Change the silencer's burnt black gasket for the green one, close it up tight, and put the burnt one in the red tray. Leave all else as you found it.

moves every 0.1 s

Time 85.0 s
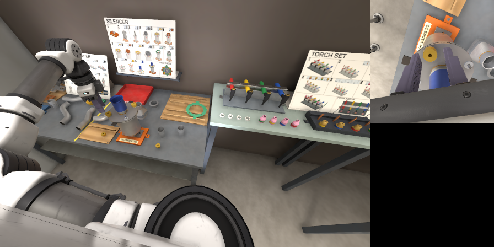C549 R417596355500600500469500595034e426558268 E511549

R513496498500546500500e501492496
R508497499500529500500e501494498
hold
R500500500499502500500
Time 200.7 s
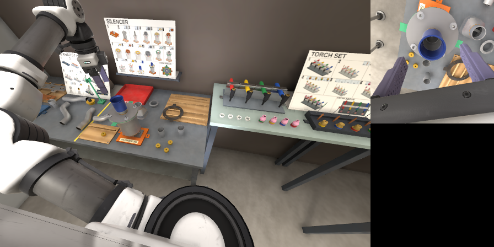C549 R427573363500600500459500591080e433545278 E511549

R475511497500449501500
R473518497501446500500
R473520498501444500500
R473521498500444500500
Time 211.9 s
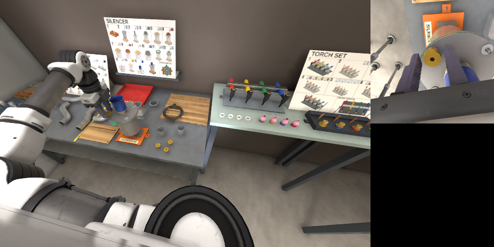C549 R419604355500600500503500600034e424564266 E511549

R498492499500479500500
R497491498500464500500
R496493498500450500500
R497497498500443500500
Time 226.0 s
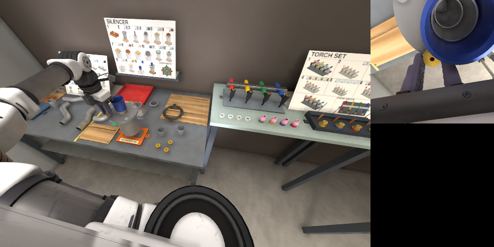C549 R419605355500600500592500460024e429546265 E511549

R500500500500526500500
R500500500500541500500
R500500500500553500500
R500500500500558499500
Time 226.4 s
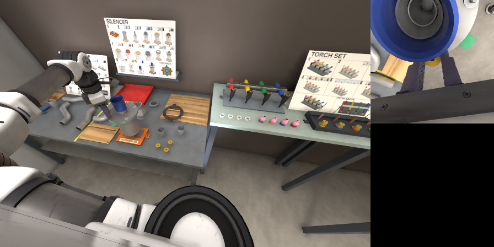C549 R419605355500600500559500419024e428549265 E511549

R501500500500559499500
R501500500500559500500
R501500500499560500500
R501500500499560500500
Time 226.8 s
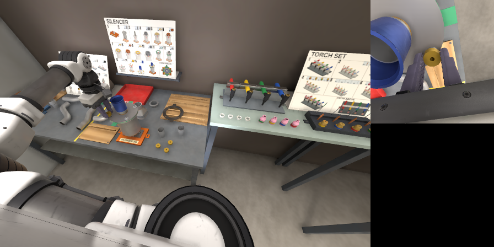C549 R419605355499600500466500406024e426553265 E511549

R501500500499560499500
R500500500499560499500
R500500500499559500500
R500500500500559500500
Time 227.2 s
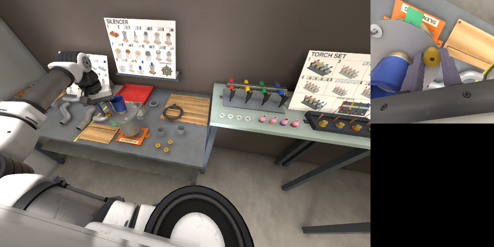C549 R419605355500600500410500456024e425557265 E511549

R500500500500560500500
R500500500500560500500
R500500500500559500500
R500500500500559500500
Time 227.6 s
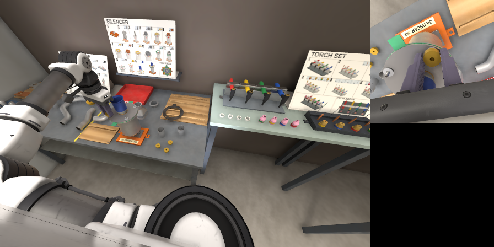C549 R419605355500600500413500549024e424561266 E511549

R500500500499560500500
R500500500499560500500
R500500500500557500500
R500500500500547500500
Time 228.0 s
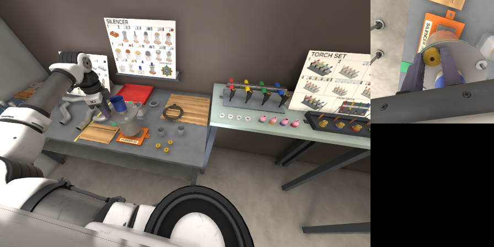C549 R419605355500600500479500598024e424563266 E511549

R500500500500535500510
R500500500500519500500e499506502
hold
hold
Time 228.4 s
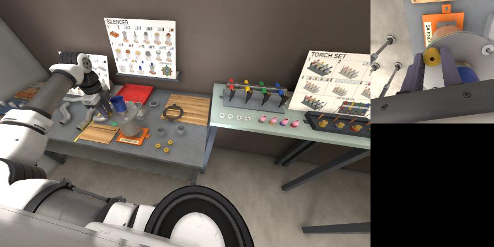C549 R419605355500600501503499600030e424565266 E511549

R500500500499500500500
hold
R500499500500498500500
R498495499501488500500
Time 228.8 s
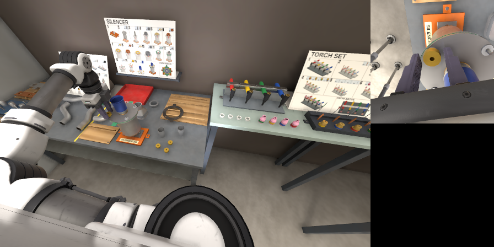C549 R419605355500600500500500600034e424565267 E511549

R497491499500475500500
R497492498500459500500
R497495498500447500500
R497498498500442500500
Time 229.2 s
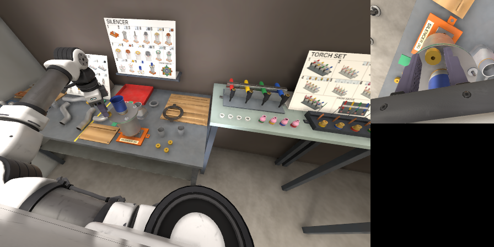C549 R418602354500600500440500580034e424562266 E511549

R499499499501441500500
R500500500501441500500
R500500500500441500500
R500500500500440500500
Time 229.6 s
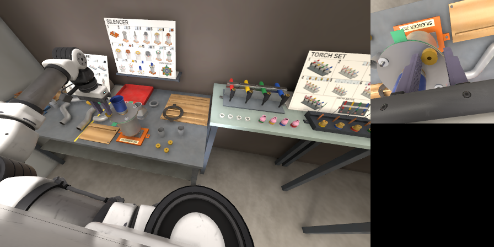C549 R418602354500600500400500507034e425559265 E511549

R501500500500440500500
R500500500500441501500
R500500500500441501500
R500500500500440500500
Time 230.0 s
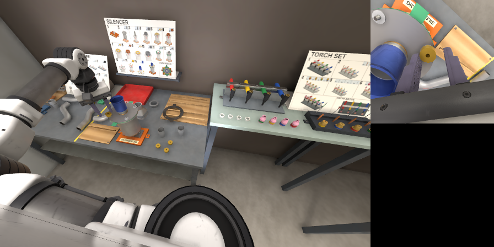C549 R418602354500600500423500436034e426555265 E511549

R500500500501440500500
R500500500501441500500
R500500499500441500500
R500500500500441500500
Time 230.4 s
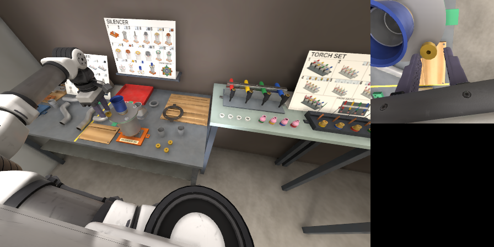C549 R418602354500600500510500401034e427551264 E511549

R500500500500440500500
R502502501500440500500e502496501
R503504502500443500500e499504502
R503507503500453500500e499504502
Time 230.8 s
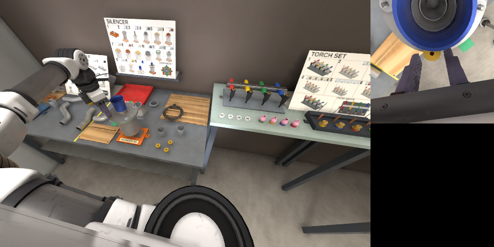C549 R418603355500600500581500441034e428549264 E511549

R503509502500466500465e500500502
R502507501500481500500e500501501
Re500500501
hold
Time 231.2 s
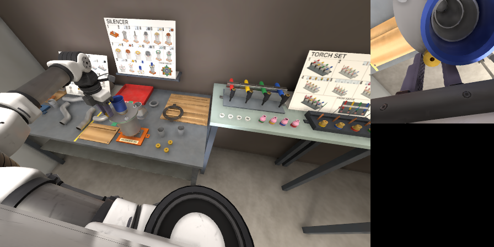C549 R419605355500600500593500462024e428549265 E511549

hold
hold
R500500500500512500500
R500500500500526500500
R500500500500542500500
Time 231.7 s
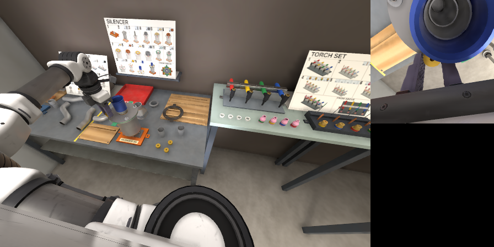C549 R419605355500600500587500452024e427550265 E511549

R500500500500553500500
R500500500500558500500
R500500500500559500500
R500500500500559500500
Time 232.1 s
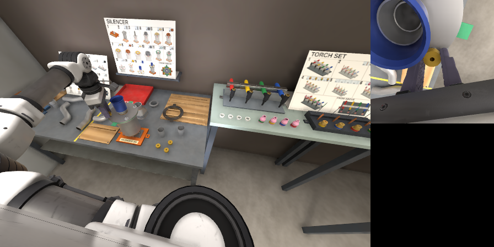C549 R419605355500600500519500402024e426554265 E511549

R500500500500560500500
R500500500500560500500
R501500500500559500500
R500500500499559500500
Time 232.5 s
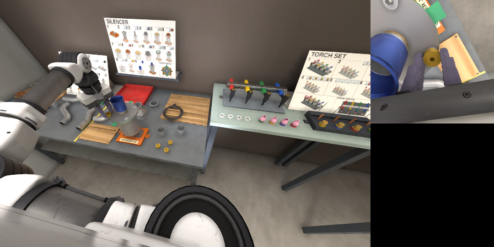C549 R419605355500600500438500422024e425558265 E511549

R500500500499560500500
R500500500500560500500e498511502
R500500500500559500500
R500500500500559500500
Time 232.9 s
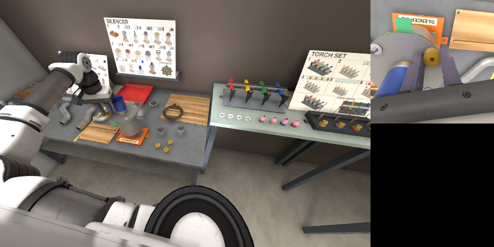C549 R419605355500600500400500497024e424561266 E511549

R500500500500560500500
R500500500500560500500
R500500500499559500500
R500499500499559500500
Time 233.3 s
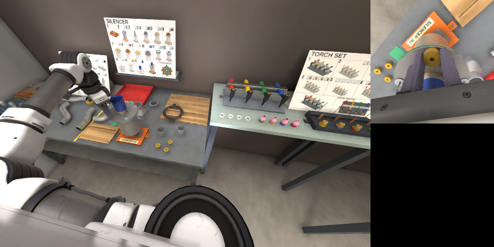C549 R419605355500600500434500575024e424564266 E511549

R500499500500558500500
R500500500500548500500e500498500
R500500500499534500510e502490499
R500500500499519500500
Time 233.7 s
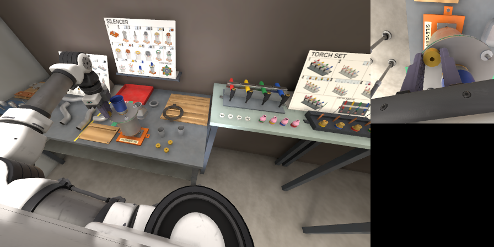C549 R419605355500600500497500600024e424563266 E511549

hold
hold
R499499500500498500500
R498495499500488500500
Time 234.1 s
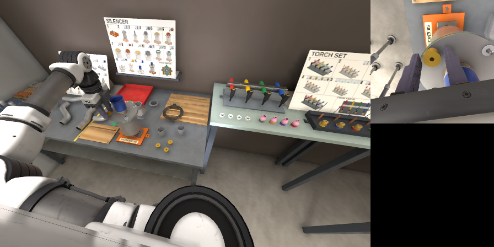C549 R419605355500600500503500600034e424562266 E511549

R498491498500475500500
R497491498500459500500
R496494498501447500500
R497498498501441500500
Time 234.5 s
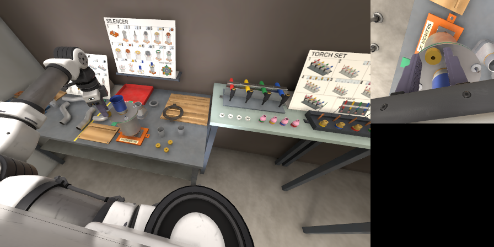C549 R418602355500600500459500591034e425559265 E511549

R499500499500441500500
R500500500500441500500
R501500500500441500500
R500500499500440500500
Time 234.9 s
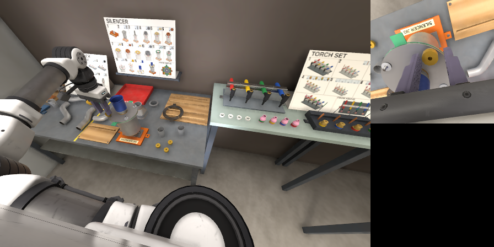C549 R418602354500600500402500517034e426555265 E511549

R500500500500440501500
R500500500500441501500
R500500500500441500500
R500500500501440500500
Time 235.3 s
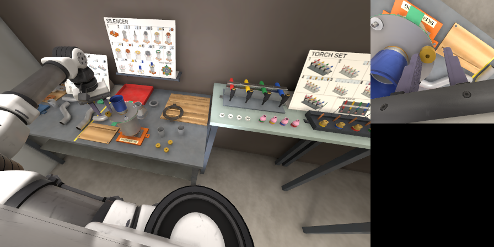C549 R418602354500600500423500436034e427551265 E511549

R500500500501440500500
R501500500500441500500e502493500
R500500500500441500500e500499501
R500500501500441501500
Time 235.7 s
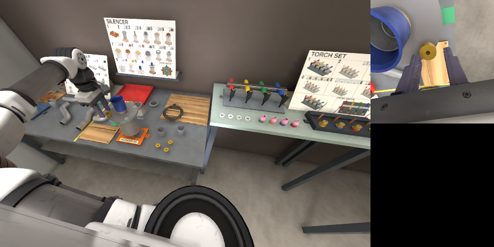C549 R418602354500600500500500400034e428548264 E511549

R500500500500441501500e500501500
R502501501500440500500e498505501
R503505502500442500500
R503507503500453500500
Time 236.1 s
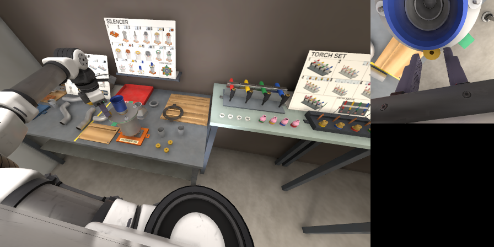C549 R418603355500600500576500435034e428549265 E511549

R503509502500466500465
R502507501500481500500
hold
hold
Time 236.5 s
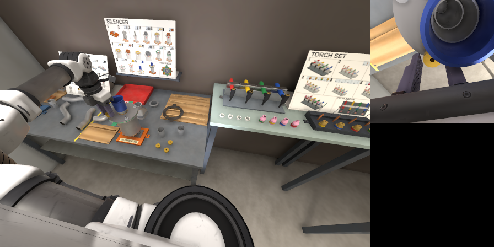C549 R419605355500600500593500462025e428547265 E511549

R500499499500500500500
hold
hold
hold
R500499500500513500500
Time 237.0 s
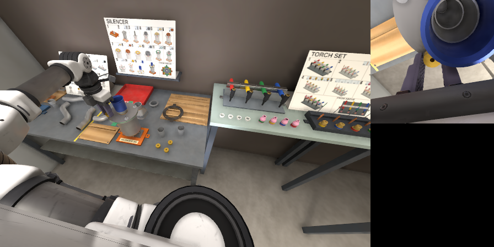C549 R419605355500600500593500462024e428547265 E511549

R500499500500527500500
R500499500500542500500
R500499500500554500500
R500499500500560500500
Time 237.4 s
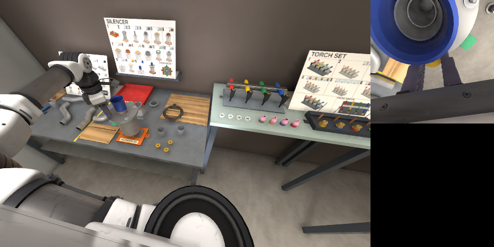C549 R419605355500600500558500418024e427550265 E511549

R500499500500561500500
R500499500500561500500
R500499500499561500500e497512501
R500499500499561500500
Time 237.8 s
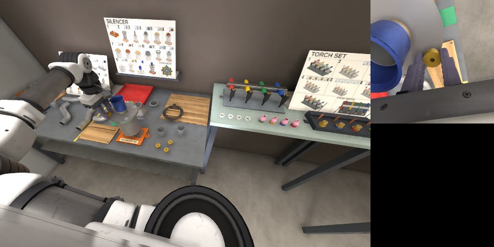C549 R419606355500600500473500404024e426555265 E511549

R500499500499561500500
R500499500499561500500
R500499500499561500500
R500499500499561500500
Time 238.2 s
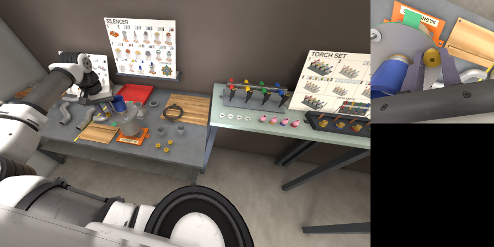C549 R419606355500600500404500471024e425559265 E511549

R500499500500561500500
R499499500500561500500
R499499500499559500500
R499499500499549500500
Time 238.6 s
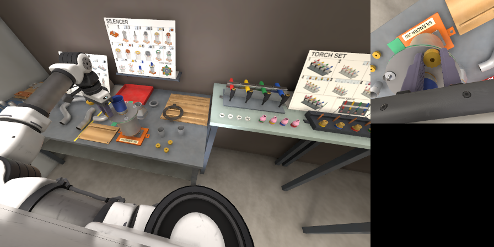C549 R419606355500600500411500546024e424562266 E511549

R500499500500536500500
R500499500500520500500
hold
hold
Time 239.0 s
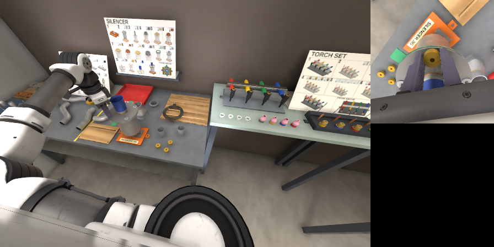C549 R419606355500600500430500572024e424563266 E511549

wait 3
R500498499
hold
hold
R500498499500515500500
R500498499500530500500
R500498500500537500500
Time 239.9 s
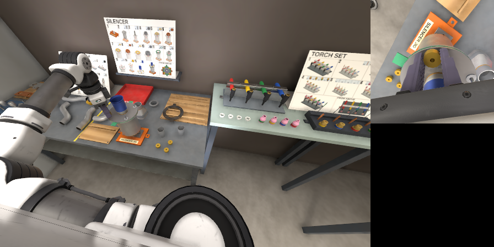C549 R419606355500600500446500584024e424563266 E511549

R500498500500538500500
R501499500499537499500
R501499500499534499510
R501499500500522500500
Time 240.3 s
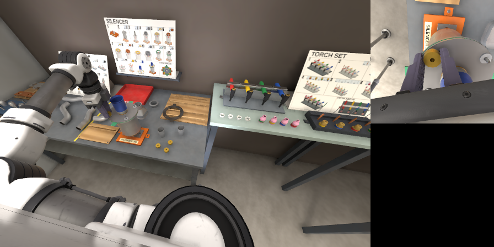C549 R419605355500600500494500600024e424564266 E511549

hold
R500499500500503500500
R500498500
R500488500e503485500
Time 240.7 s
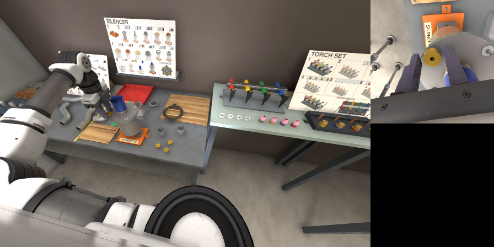C549 R419605355500600500503500600035e424564266 E511549

R500474499e505476501
R499460499e507474504
R500452500500499500500
R502448500500497500500
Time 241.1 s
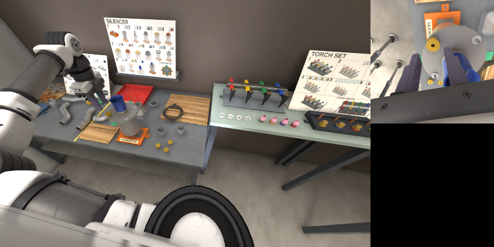C549 R419590355500600500502500600035e427554268 E511549

R505449499500494500500
R511458497500487500500
R517470496500480500505
R525490494500472500500
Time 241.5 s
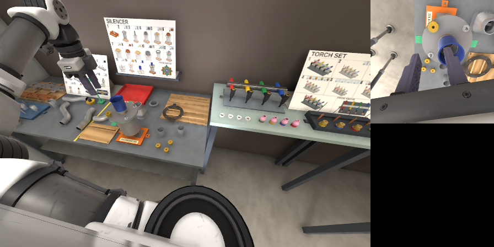C549 R423572354500600500485500599035e431544269 E511549

R531507492500465500500e497499489
R534523491500461500500
R535534491500460500500
R536539491500460499500e494510488
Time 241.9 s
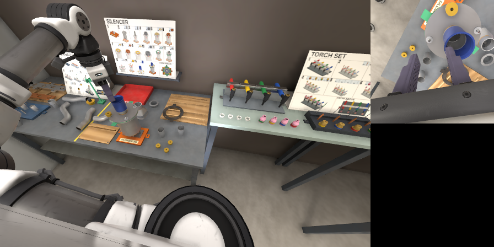C549 R437580350499600500436499577040e429545263 E511549

R536539491500460499500e494511491
R535539491500460500500
R535539491500460500500
R535539491500459499500e498505498
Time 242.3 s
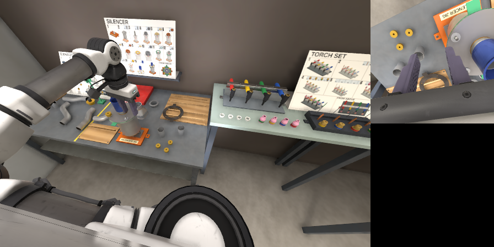C549 R452597347499600500404499529040e427547260 E511549

R534539491501460499500e495515502
R532541492501464500500e495515504
R528543493500468500500e498509507
R522546494500474499500e498511508
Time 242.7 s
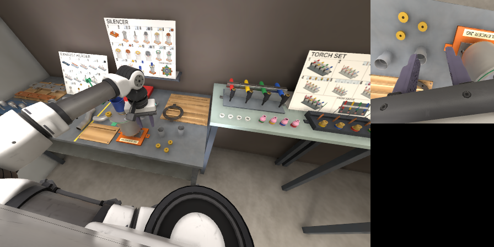C549 R466614343499600500403499476040e426552262 E511549

R516549495500482499500
R510551497500489500500
R505549499500494500500
R502539500
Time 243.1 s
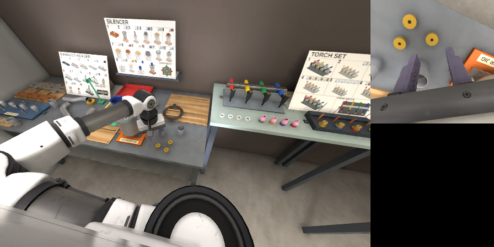C549 R470633342500600500409500458040e425560266 E511549

R500528500
R500514500
R500504500
hold
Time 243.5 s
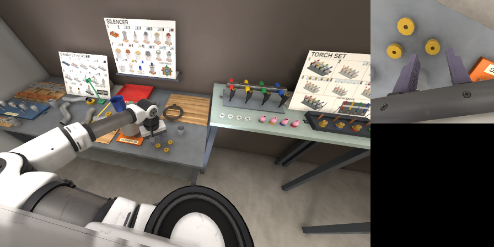C549 R471643342500600500410500457040e424563267 E511549

hold
R500500500
hold
hold
R500501501
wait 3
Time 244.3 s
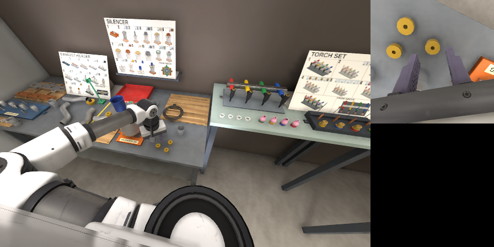C549 R471644342500600500409500458040e424563267 E511549

R499510500
R499520500
R500522500
R500518500
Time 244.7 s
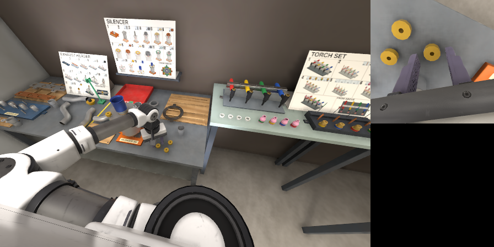C549 R470650342500600500409500458040e424567268 E511549

R499510500
hold
hold
R501500499500500500460
hold
